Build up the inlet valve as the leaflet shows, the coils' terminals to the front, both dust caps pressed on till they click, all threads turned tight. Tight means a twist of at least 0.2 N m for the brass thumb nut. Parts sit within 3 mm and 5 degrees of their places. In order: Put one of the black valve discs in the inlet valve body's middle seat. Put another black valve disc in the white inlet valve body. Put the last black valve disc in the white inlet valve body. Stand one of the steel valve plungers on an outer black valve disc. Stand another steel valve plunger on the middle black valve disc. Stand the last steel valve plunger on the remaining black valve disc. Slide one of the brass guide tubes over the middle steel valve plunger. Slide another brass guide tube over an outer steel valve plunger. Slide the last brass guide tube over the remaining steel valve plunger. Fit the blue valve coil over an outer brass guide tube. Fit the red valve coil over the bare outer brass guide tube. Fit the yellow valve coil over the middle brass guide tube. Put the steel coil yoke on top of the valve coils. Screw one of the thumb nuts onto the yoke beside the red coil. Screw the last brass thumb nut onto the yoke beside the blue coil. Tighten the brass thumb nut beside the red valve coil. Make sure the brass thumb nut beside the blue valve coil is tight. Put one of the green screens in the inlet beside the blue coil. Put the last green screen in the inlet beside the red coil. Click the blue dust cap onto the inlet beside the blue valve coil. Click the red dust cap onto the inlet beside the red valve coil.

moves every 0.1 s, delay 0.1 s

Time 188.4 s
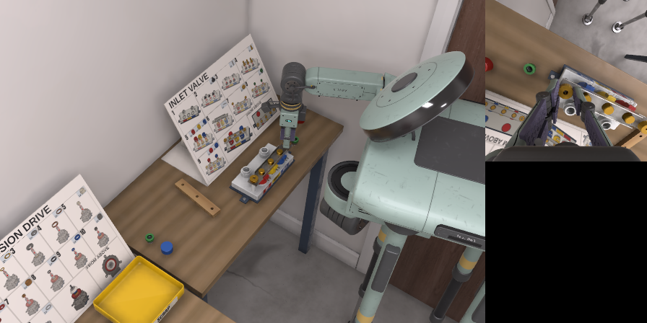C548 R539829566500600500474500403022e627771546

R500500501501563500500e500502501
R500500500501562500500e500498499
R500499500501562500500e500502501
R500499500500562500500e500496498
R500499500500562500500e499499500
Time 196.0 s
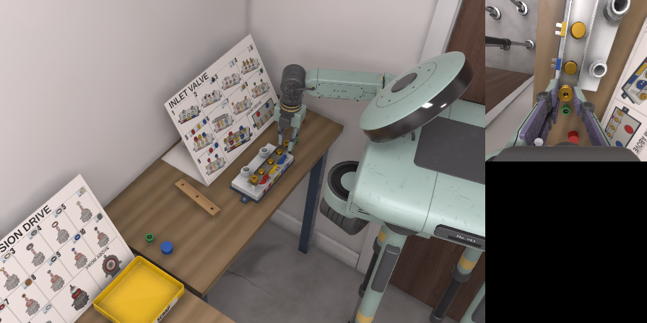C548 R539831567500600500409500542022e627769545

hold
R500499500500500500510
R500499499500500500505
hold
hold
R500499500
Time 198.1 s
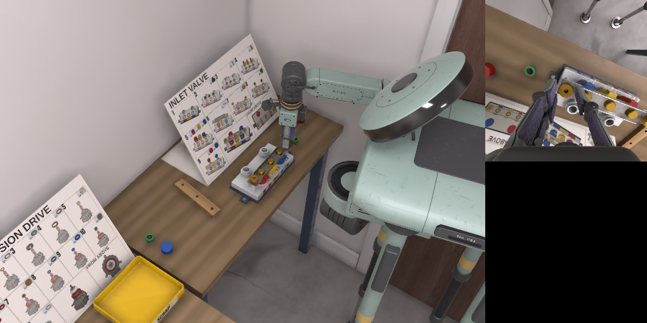C548 R539828566500600500488500401030e626782550

R501500500500444500500e500498499
R500500500500444500500e499499500
R500502500500457500500
R500504500500477500500
R500505500
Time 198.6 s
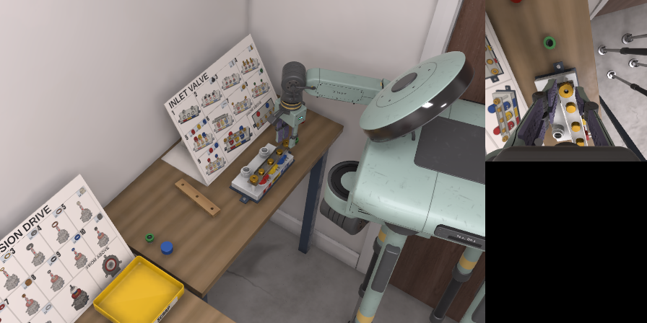C548 R539829566500600500569500428030e627782550

R500505500
R500504500
R500503500
hold
hold
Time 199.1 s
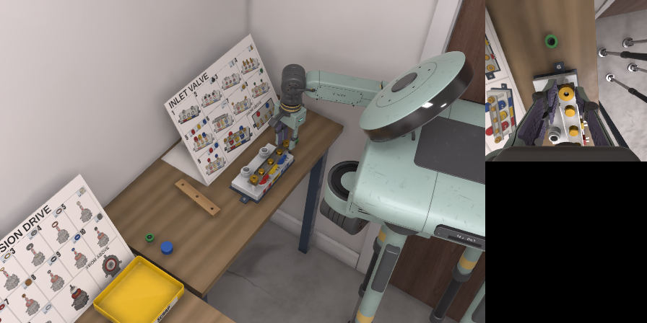C548 R539831566500600500571500430030e627784550

hold
R500500500500500500470
hold
hold
hold
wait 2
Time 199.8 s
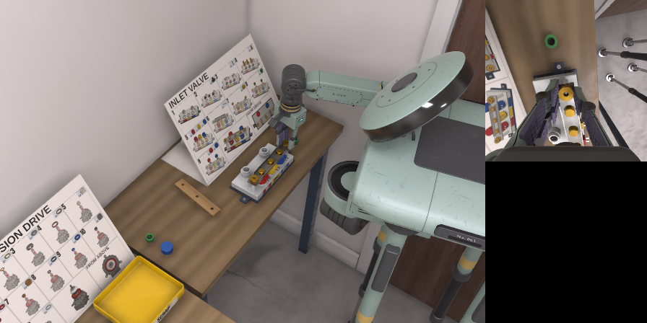C548 R539831566500600500571500429023e627784550

hold
hold
R500500500500511500500
R499500500500529500500
R499500500500543500500
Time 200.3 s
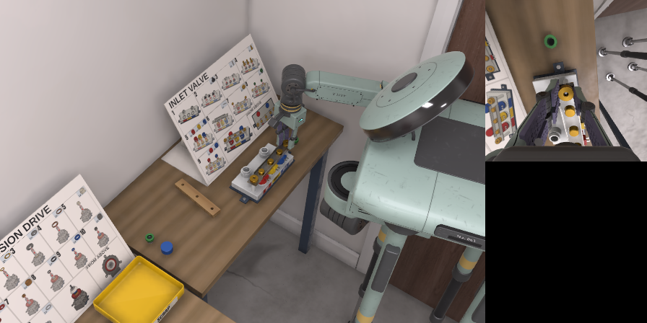C548 R539831566500600500567500426022e627783550

R499500500500548500500
R499500500500549500500
R499500500500549500500
R499500500500549500500
R499500500500550500500e500491496
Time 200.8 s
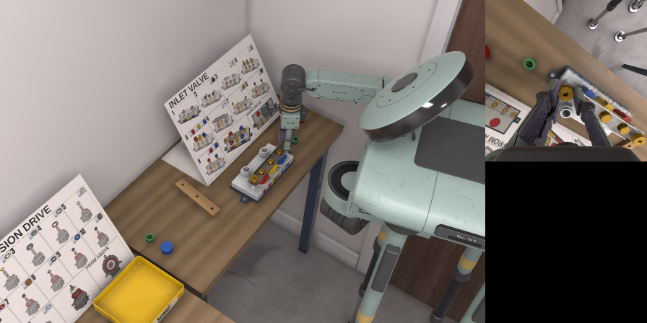C548 R539831566500600500492500400022e627775547

R499500500501550500500e500495498
R499500500501550500500e500499500
R499500500500543500500e501502501
R499500500500530500500
R499500500500522500500
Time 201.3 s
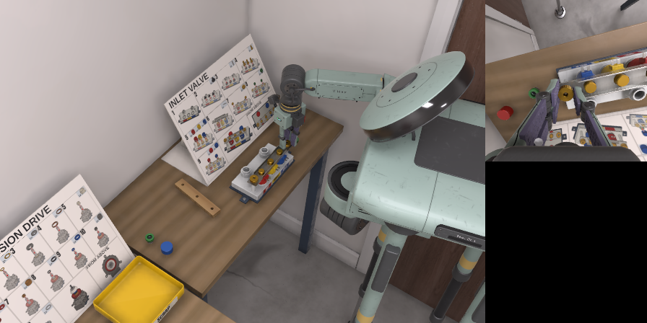C548 R539831566500600500421500439022e627772546

R499500501501517500500
R500500501500516501500e501498498
R500500500500517501500e501503500
R500500500500518500500e501508503
R500500500500517500500e500507503
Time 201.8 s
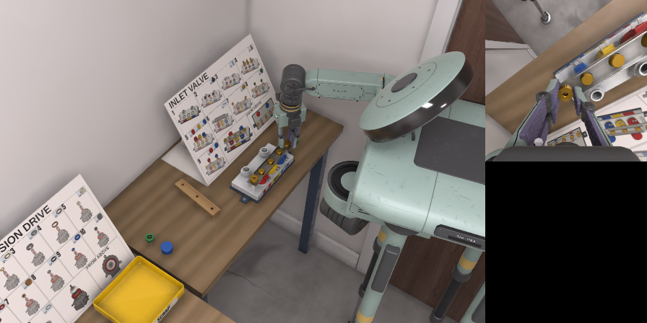C548 R539831566500600500405500468022e627771546

R500500500500517500500
R500500500500517500500
R500500500500517500500e499496499
R500500499500517500500
R499500499500523500500e500504502
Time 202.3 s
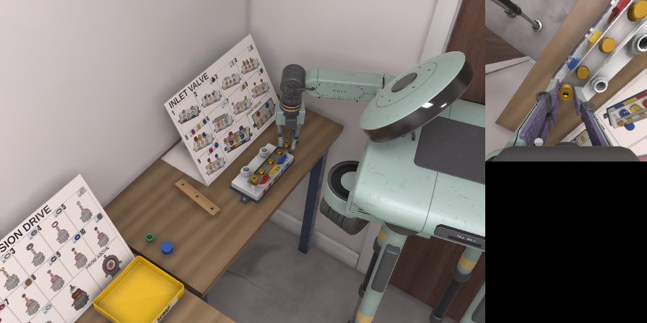C548 R539831567500600500400500497022e627771546

R499500499500536500500e500504502
R499500499500535500500
R499500499500520500500
hold
hold
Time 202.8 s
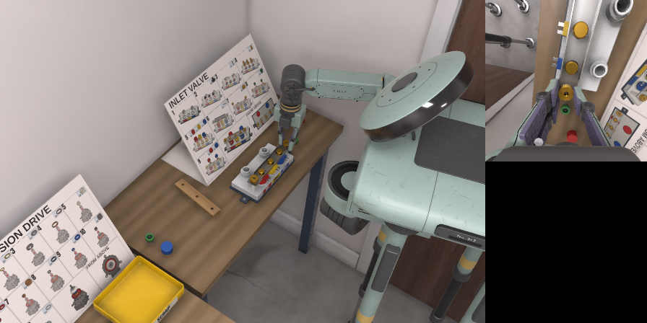C548 R539831567501600501409500541022e627771546

R500500500500500500500
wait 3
R500500500500500500510
R500500500500500500505
hold
hold
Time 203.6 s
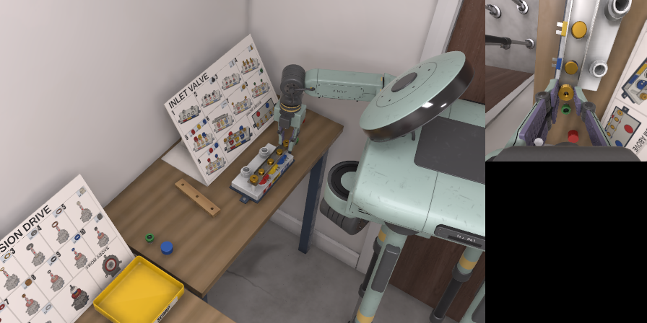C548 R539831567501600501409500542026e627771546

hold
R500498500
R499495499499501500500
R499493499
R499494500500499501503
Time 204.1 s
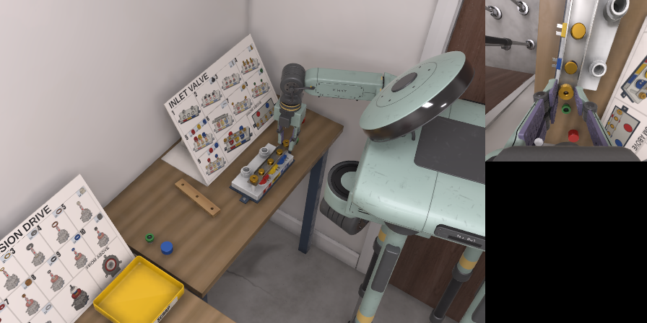C548 R539829566501600500409501542027e627770546

R500496500500482501500
R500499500500461500500
R500500500500447499500
R500500500500445500500
R500500500500445500500
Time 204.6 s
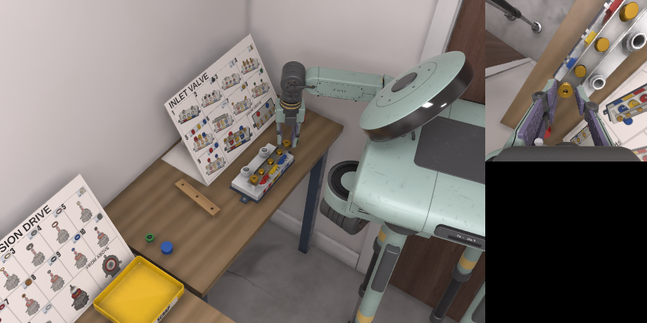C548 R539828566500600500401500487030e627775548

R500501500500445500500e499516506
R499501500500445500500e499504502
R500500500500443500500
R501500500500444500500e500498499
R500500500500444500500
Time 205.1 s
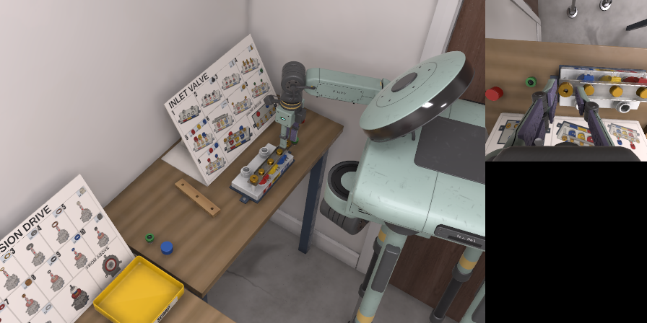C548 R539828566500600500456500410030e626782550

R500500500500444499500e500495499
R500500500500443500500e500500500
R501500500500444500500e501499499
R500500500500446500500e502499499
R500502500500462500500
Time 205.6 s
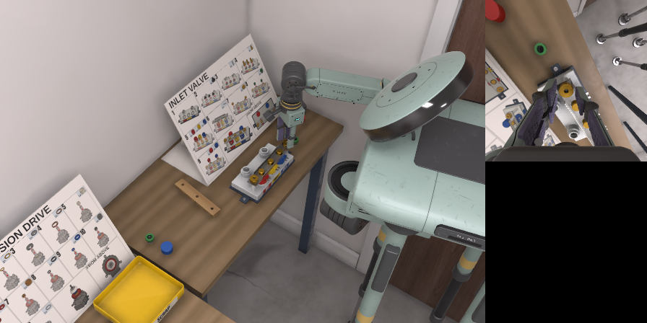C548 R539828566500600500552500415030e627782550

R500504500500484500500
R500506500500497500500
R500506500
R500504500
hold
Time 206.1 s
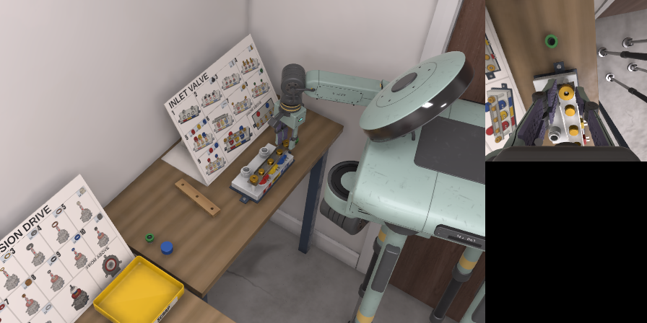C548 R539831566500600500571500429030e627783550

hold
R500500500500500500470
hold
hold
hold
hold
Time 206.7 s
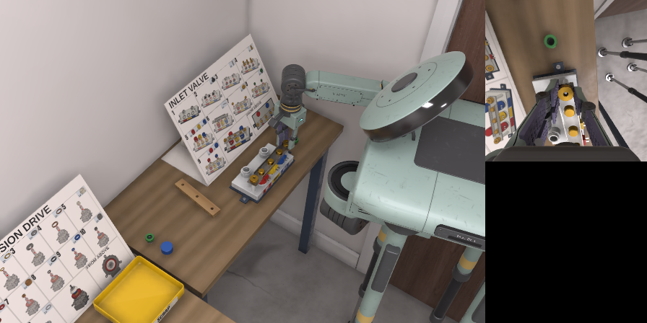C548 R539831566500600500571500429023e627783550

hold
R499500500500501500500
R499500500500516500500
R499500500500535500500
R499500500501547500500
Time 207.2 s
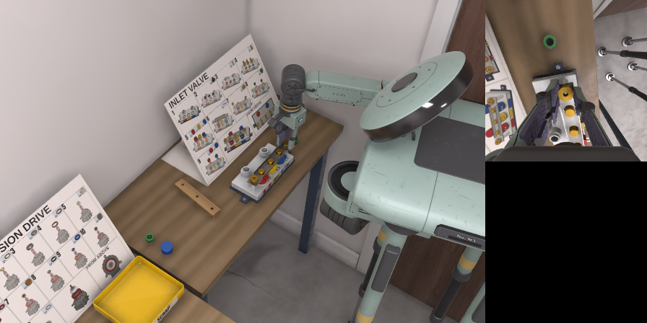C548 R539831566500600500566499425022e627782550

R500500501501548500500
R500500500500539500500
R500500500500528501500
R500500500500520500500
R501500500500518500500
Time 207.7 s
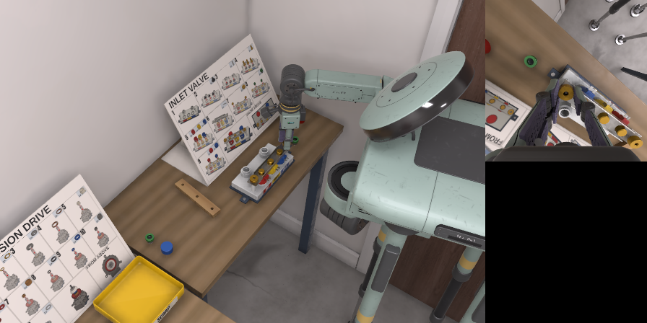C548 R539831566500600500503500400022e627775547

R501500500500518500500
R500500500500495500500
hold
hold
hold
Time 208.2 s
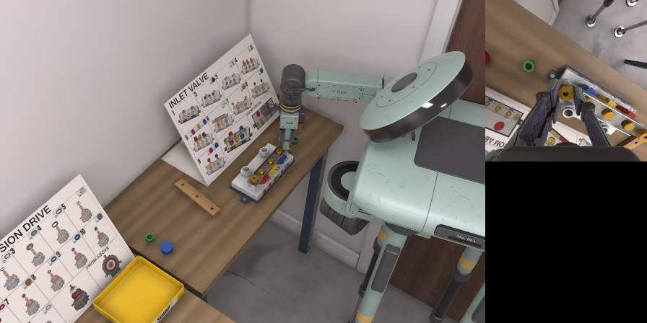C548 R539831566500600500494500400022e627774547

hold
R500500500500499500510
R500500500500499500505
hold
hold
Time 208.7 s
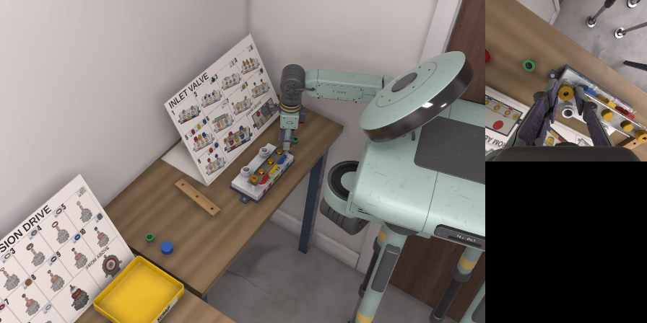C548 R539831566500600500495500400027e627774547

R500499500
R500496500
R500494500
R500493500
R500495500
hold
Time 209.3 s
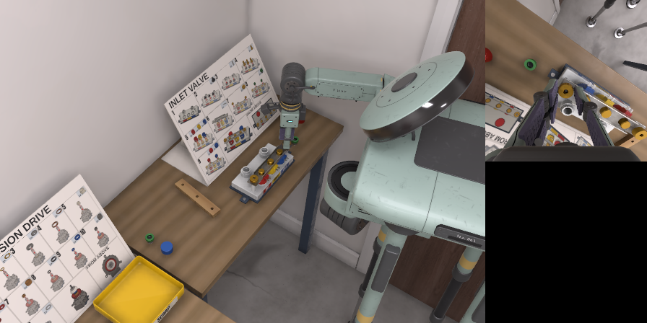C548 R539829566500600500496500400027e627773547

hold
hold
R499495499500498500500
R499490498500496500505
R496491495500489500500
R493497490500480500500
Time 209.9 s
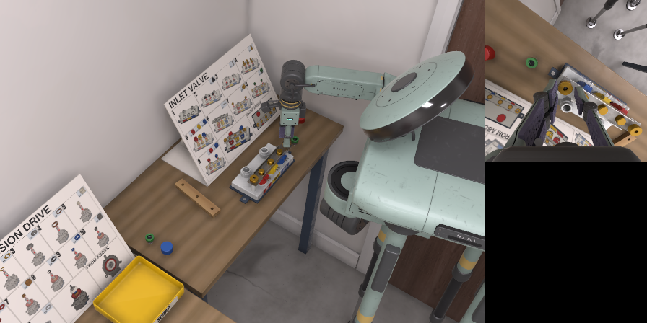C548 R538826566500600500499500400029e626772547

R490500485500470500500
R488500482500463500500
R486500480500458500500
R486500480500457500500
R486500479500457500500
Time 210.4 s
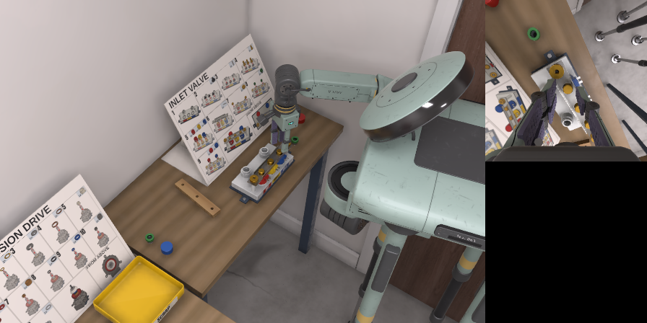C548 R533825558500600500551500414032e622777552

R486499479500457500500e484507512
R485500479500456500500e483493507
R485500479500457499500e483493508
R486500479500457500500e480504511
R486500480499457500500e482502510
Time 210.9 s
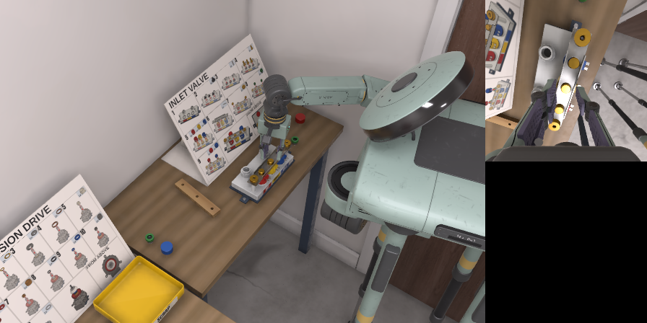C548 R526825547500600501597500475032e614778557

R486499480499456500500e482495507
R486499479500457500500e479499509
R486500479500457500500e476508512
R486500480500458500500e477502509
R487500482500462500500e481492504
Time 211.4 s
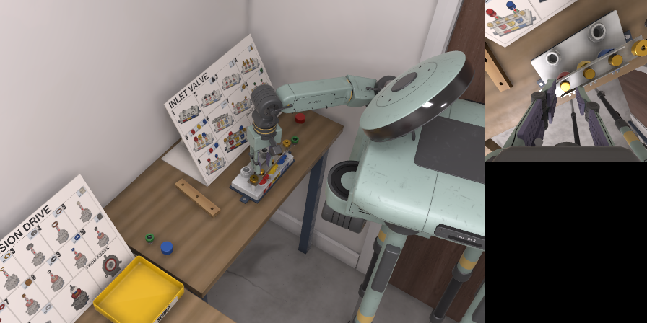C548 R518825537500600501586500550032e603780563

R489500484500468500500e483495504
R493504489499477500500
R496508494499486500500
R498508497500493500500
R499505498
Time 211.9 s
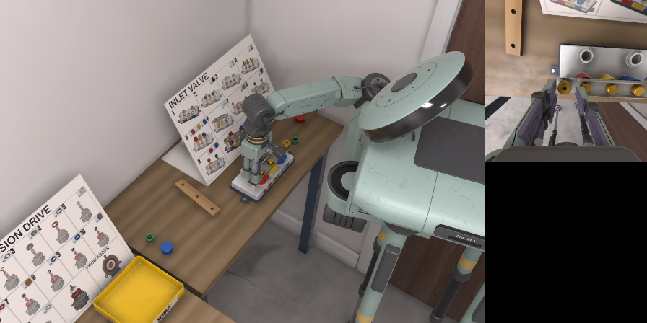C548 R514826530500600500551500586032e595780565

R500502500
hold
hold
hold
R499504500500500500497
R499507500
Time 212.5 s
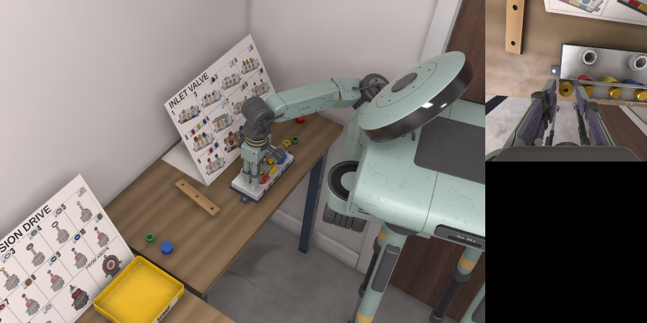C548 R513828529500600500549500587032e595781565

R499508500
R500506500
hold
R500501500
hold
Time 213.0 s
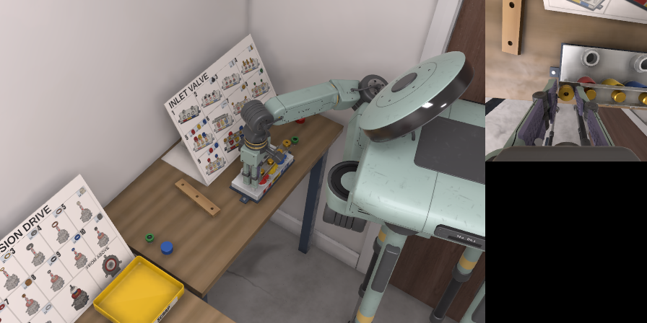C548 R513831529500600500549500587029e595782566

hold
R500500500500500500471
hold
hold
hold
hold
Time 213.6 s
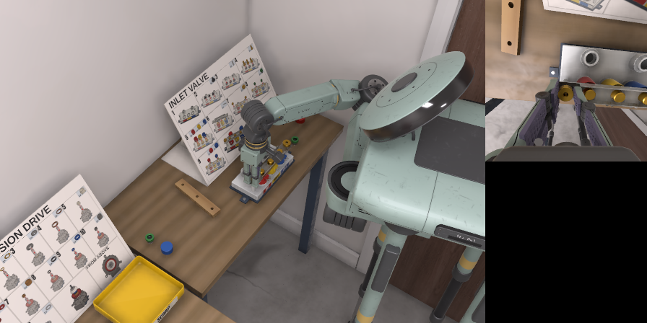C548 R513831530500600501549499587023e595782566

hold
hold
hold
R499500500499509500500
R499501500499525500500
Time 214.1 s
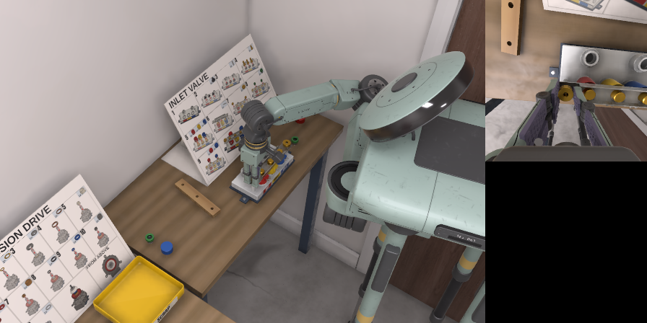C548 R513831530500600501550499587022e595782566

R499501500499537501500
R499501500500542501500
R499501500500543501500e506478491
R499501500500543501500
R499501500500536501500
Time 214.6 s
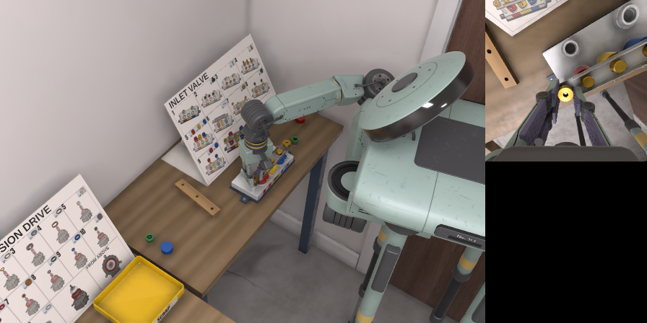C548 R513831530500600500593500537022e597774563

R499501500500525501500e501501500
R499500500500518501500e498510504
R499500500500515501500
R499500500500514500500
R499500500500515500500
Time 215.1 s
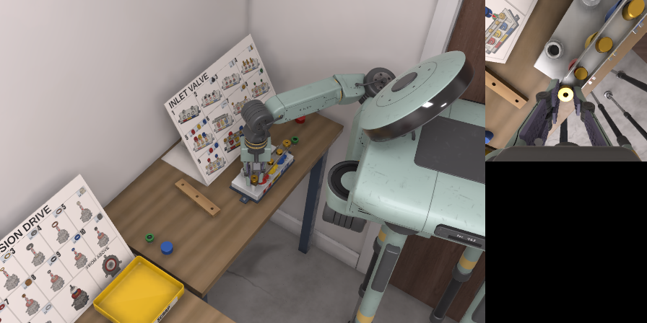C548 R513831529500600500600500499022e597772562

R499500500500515500500
R499500500500515500500
R499500500500514501500
R499500500500514501500e500502500
R499500500500515500500e498509504
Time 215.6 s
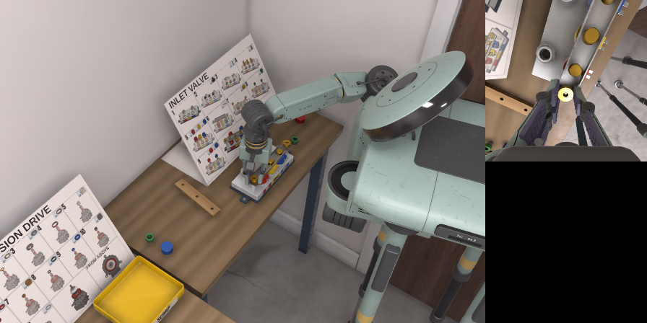C548 R513831529500600500597500475022e598769561

R499500500500515500500
R499500500500512500500e500502501
hold
hold
hold
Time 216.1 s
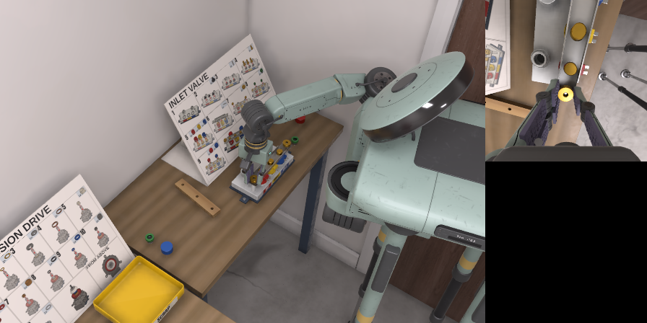C548 R513831529500600500591500459022e597771562

R499500500500501500510
R499500500500501500505
hold
hold
R500499500
R500496500
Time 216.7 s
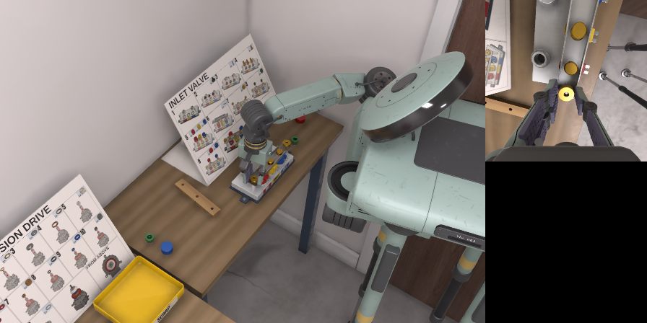C548 R513831529500600500591500458027e597771562

R500494500
R500493500
R500495500500489500503
R500498500500469500500
R500501500500454500500
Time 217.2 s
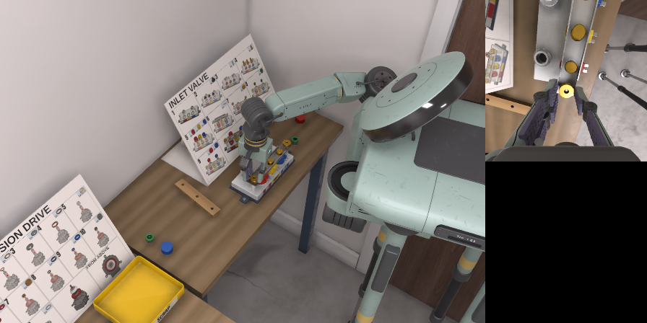C548 R513828529500600500593500463027e597771562

R500501501500450500500
R500500500500449500500
R500500500500449500500e497508503
R500500500500447500500e499502501
R501500500501449500500e501497499
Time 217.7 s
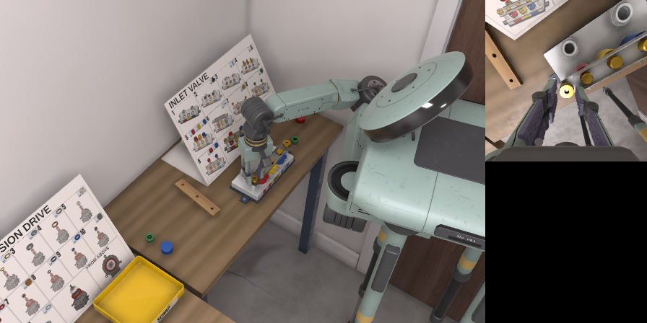C548 R513828529500600500588501548030e594783566

R500502500500459500500e501497499
R500504500500480500500
R500505500
R500506500
R500504500500500500500
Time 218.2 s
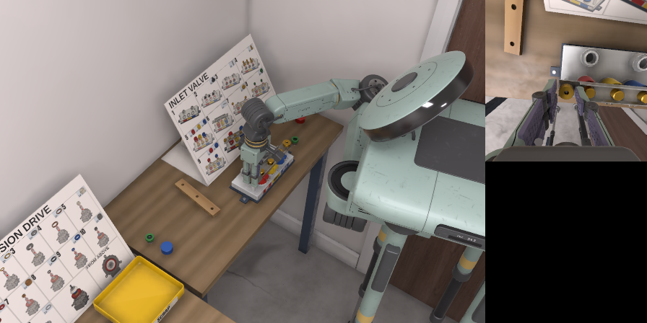C548 R513830529500600500550500587030e595782566

R500502500
R500501500
hold
hold
hold
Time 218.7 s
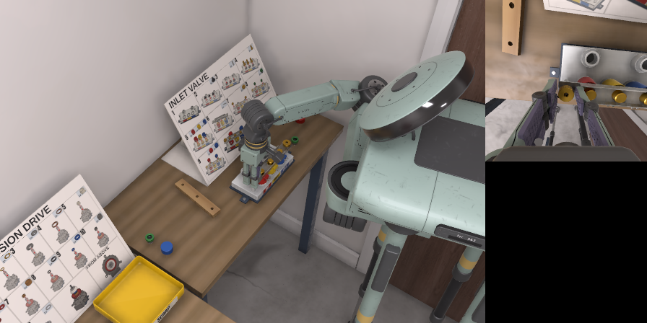C548 R513831529500600500550500587030e595783566

R500500500500500500470
hold
hold
hold
hold
hold
